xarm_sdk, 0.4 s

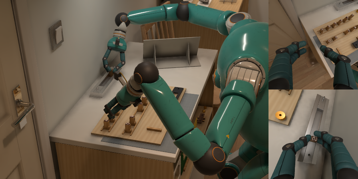R 649 -174 46, 11 60 -79, 94 18 27, 9, tips 0 -14 145, 12 9 145, -12 15 147. L 472 369 180, 50 -36 -79, -58 -81 0, 38, tips 0 28 145, 12 -27 146, -12 -27 146. Base. Camera 119 1546 943, 21 -85 -49, -97 -22 -4
right.set_servo_cartesian([649.2, -174.2, 45.6, 160.9, -33.4, 111.6])
right.set_gripper_position(60)
right.move_thumb(0.0, -13.6, 145.3)
right.move_index(11.5, 9.4, 145.1)
right.move_middle(-11.5, 15.2, 146.9)
left.set_servo_cartesian([471.8, 369.0, 180.0, -179.7, -38.2, -36.0])
left.set_gripper_position(254)
left.move_thumb(0.0, 28.0, 145.3)
left.move_index(11.5, -26.8, 146.3)
left.move_middle(-11.5, -26.8, 146.3)
base.move(0.0, 0.0, 0.0)

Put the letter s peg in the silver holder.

right.set_servo_cartesian([649.0, -174.3, 45.4, 161.0, -33.4, 111.6])
right.set_gripper_position(87)
right.move_thumb(0.0, -16.3, 145.5)
right.move_index(11.5, 11.9, 145.1)
right.move_middle(-11.5, 17.6, 147.1)
left.set_servo_cartesian([471.8, 368.9, 180.1, -179.7, -38.2, -36.0])
left.set_gripper_position(258)
left.move_thumb(0.0, 27.9, 145.4)
left.move_index(11.5, -26.8, 146.1)
left.move_middle(-11.5, -26.8, 146.1)
base.move(0.0, 0.1, 0.0)
